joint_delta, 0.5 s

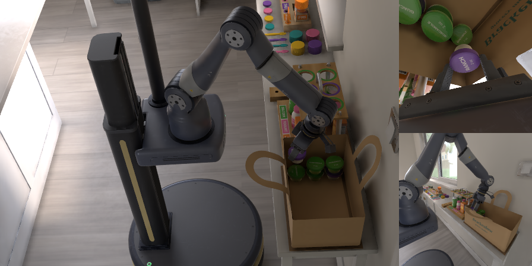R joints 26 41 88 3 71 8, 410 -155 138, -29 19 -94, -57 -82 1, 56. Torso joints 497. Base. Camera 257 -1338 1468, -9 69 -72, 99 2 -11

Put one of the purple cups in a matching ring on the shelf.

R401382442502677520497
